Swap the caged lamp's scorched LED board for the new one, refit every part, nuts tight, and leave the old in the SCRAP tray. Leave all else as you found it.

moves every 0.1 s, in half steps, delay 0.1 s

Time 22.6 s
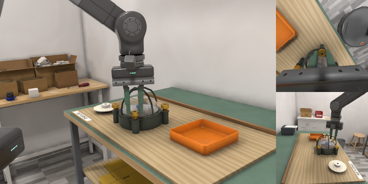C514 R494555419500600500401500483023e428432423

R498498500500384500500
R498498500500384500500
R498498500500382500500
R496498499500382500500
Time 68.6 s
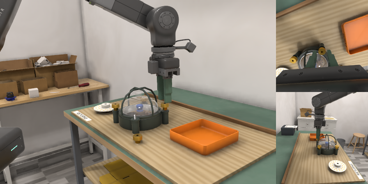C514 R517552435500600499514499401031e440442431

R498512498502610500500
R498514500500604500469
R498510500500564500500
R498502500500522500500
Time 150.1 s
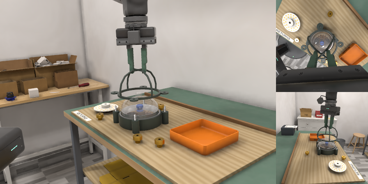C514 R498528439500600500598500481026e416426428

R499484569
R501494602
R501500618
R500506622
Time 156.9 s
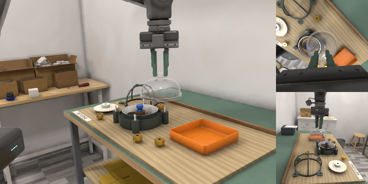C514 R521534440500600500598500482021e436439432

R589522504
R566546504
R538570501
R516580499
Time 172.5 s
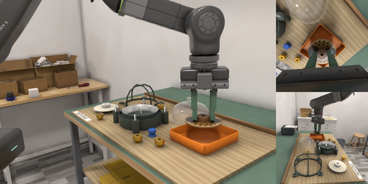C514 R538557402500600500598500481031e456455415

R498542500
R498534500
R500522500
R498510500
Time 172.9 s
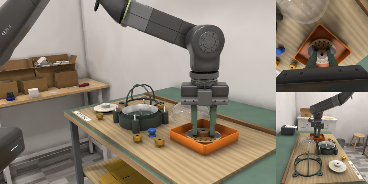C514 R538567402500600500598500481031e460460416

hold
hold
R498500500500500500515
hold
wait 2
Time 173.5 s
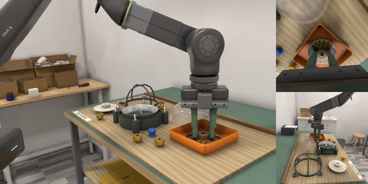C514 R538568402500600500598500481031e460460416

hold
hold
R500494500
R500478500
R495460503
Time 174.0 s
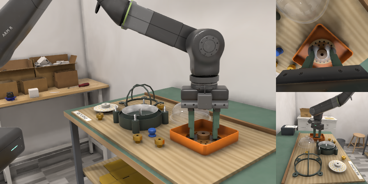C514 R538568402500600500598500481046e460460416

R478450518
R461450535
R441452556
R426458572
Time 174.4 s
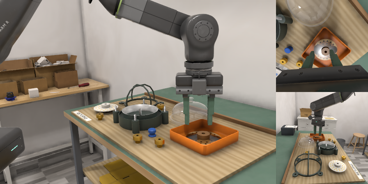C514 R533557408500600500598500481046e451450419

R418468580
R416480582
R414490582
R414496582
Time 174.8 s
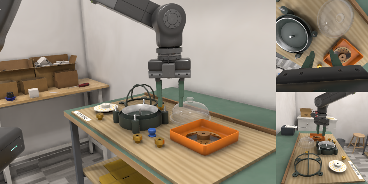C514 R515551425501600500598499481046e437438427

R413498584
R413498584
R414500582
R414502582
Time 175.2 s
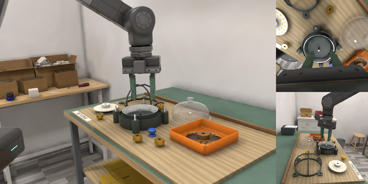C514 R496551444500600499598499481046e425432434

R416508582
R416514580
R418522578
R423526573
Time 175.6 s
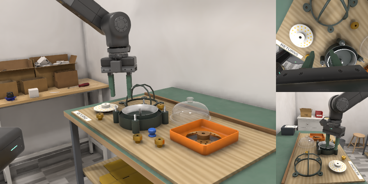C514 R480553460500600499598499481046e417429440

R441524554
R461518535
R481508517
hold
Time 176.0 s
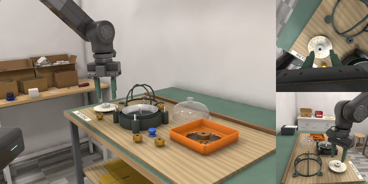C514 R467559473500600499598500481046e412430447

hold
hold
R498500498
hold
R498506498
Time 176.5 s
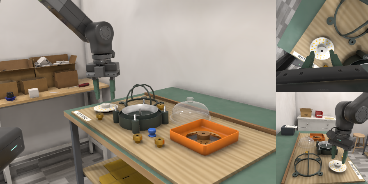C514 R466559473500600500598500481046e412429447

R498520498
R498530498
R498530498
R498522498
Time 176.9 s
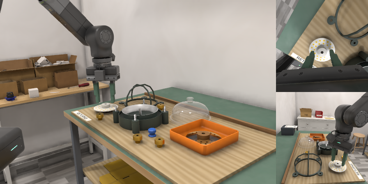C514 R466564473500600500598500481046e415432450

hold
hold
R498498498502500500494
hold
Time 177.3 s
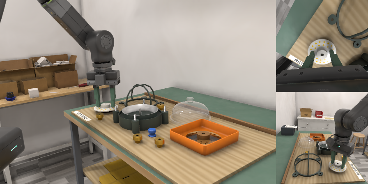C514 R466566473500600500598500481046e416432450

hold
R498498498500500500494
R498498498500500500494
R500498498500500500494
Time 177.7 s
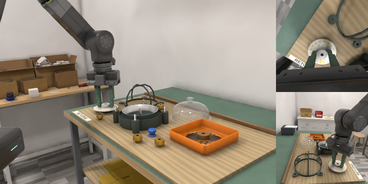C514 R466566473500600500598500481034e416432450

R500498498500500500494
R498498498500500500494
hold
R498500500500500498494
hold
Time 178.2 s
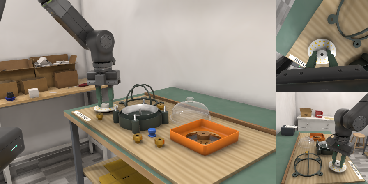C514 R466566473500600500598500481031e416432450

R498498498500500500500
hold
hold
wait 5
R508474487
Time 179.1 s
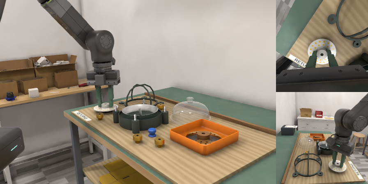C514 R466566473500600500598500481031e416432450

R521450475
R541438453
R559440432
R574456418
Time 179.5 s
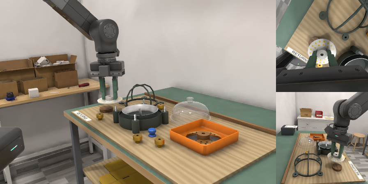C514 R475554463500600501598500481031e415428441

R579476413
R580492411
R575504414
R559514434
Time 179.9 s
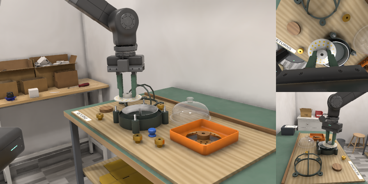C514 R492551444500600501598501481031e424431433

R539520456
R516514479
hold
R498500500
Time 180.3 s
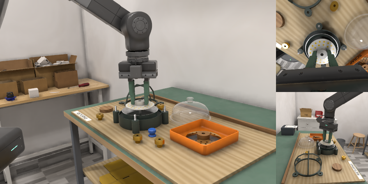C514 R498554438500600500598500481031e429434432

hold
hold
hold
R498506500
R498516502
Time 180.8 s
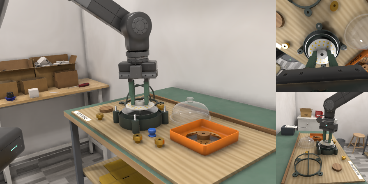C514 R498555438500600500598500481031e430434432

R498522502
R496524499
R496526497
R498524500
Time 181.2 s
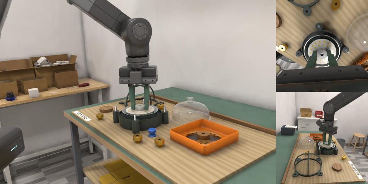C514 R498560439500600500598500481031e433436433

R498514500
hold
hold
R500500498500500500515
hold
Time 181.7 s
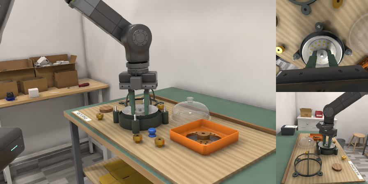C514 R498563439500600500598500481031e434437434

hold
R498500500
hold
hold
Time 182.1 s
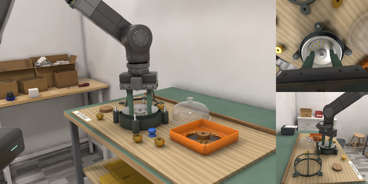C514 R498563439500600500598500481046e434437434

R498486500
R498468500
R499452494
R501448486
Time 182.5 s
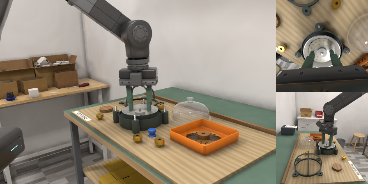C514 R498559439500600500598500481046e432436433

R509456463500500500494
R519474430
R527498407
R528524405
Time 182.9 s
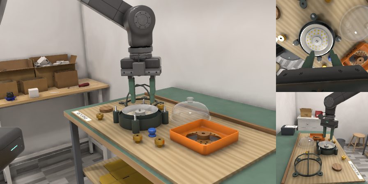C514 R502552425500600501598500481042e431434425

R520540422500500500494
R514544448
R505534471
hold
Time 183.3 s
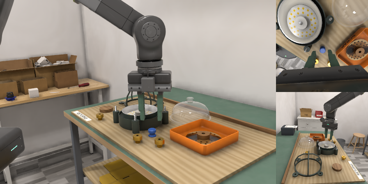C514 R506560413499600501598501481036e438438420

hold
hold
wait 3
R498500502
hold
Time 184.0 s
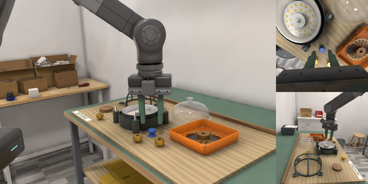C514 R506561413500600501598500481036e439438420

hold
hold
R498516500
R498534498
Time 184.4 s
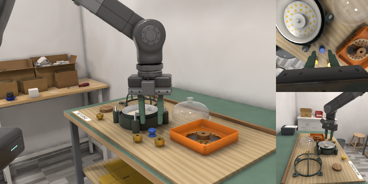C514 R505562413500600501598500481036e439439421

R500536498
R500528500
R498516500
hold
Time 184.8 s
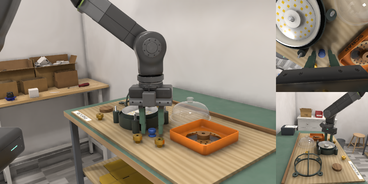C514 R506569413500600501598500481036e443442421

hold
R498498500498500500464
hold
hold
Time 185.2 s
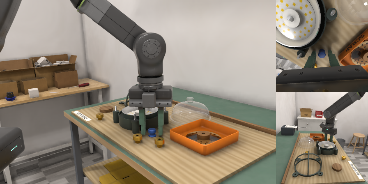C514 R506569413500600500598500481036e443442421

hold
hold
hold
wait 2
R497476504
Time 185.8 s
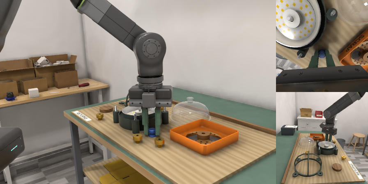C514 R506569413500600500598500481020e443442421

R497452508
R492430519
R488422532
R483434550
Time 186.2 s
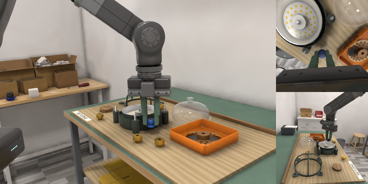C514 R505557416500600500598500481020e434436422

R480458565
R475488579
R475510583
R478520565
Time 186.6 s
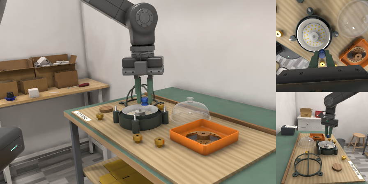C514 R501550428500600499598500481020e429433427

R484520542
R492512519502500498500
hold
hold
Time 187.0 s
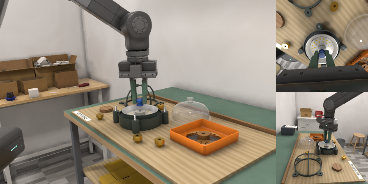C514 R498555439500600500598500481020e429434432

hold
hold
hold
R498506498
R496516497
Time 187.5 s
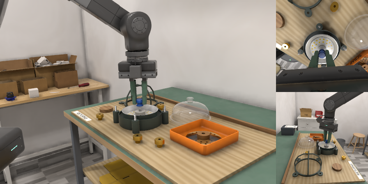C514 R498555439500600500598500481020e429434432

R496520497
R498518500
R498510500
hold
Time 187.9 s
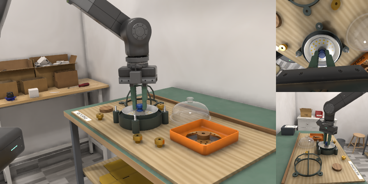C514 R498558439500600500598500481020e431435433

hold
R498508500
R498514500
R498520500
R498524500
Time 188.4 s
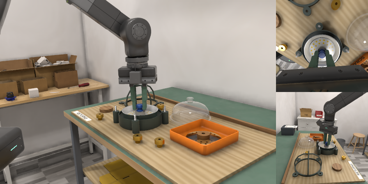C514 R498559439501600500598499481020e432435433

R498526500
R498522500
R498516500
R498508500
R498502500
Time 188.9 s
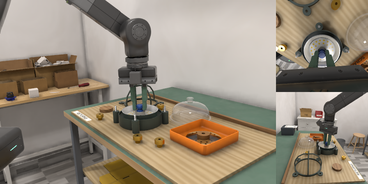C514 R498559439501600500598499481020e432436433

R498496500
R498494500
hold
hold
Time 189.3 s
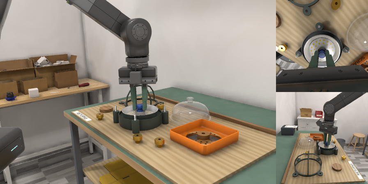C514 R498559439500600500598500481020e431435433

R498494500502500500516
hold
hold
hold
hold
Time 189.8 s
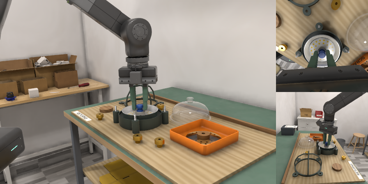C514 R498558439500600500598500481036e431435433

R498500498500500500500
R498490498
R498472500
R504464501
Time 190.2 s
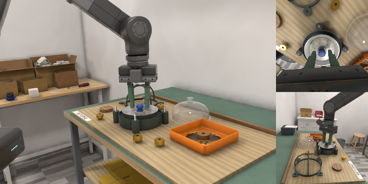C514 R498555439500600500598500481036e430434432

R516468501
R542474502500500500503
R571480503
R593486505
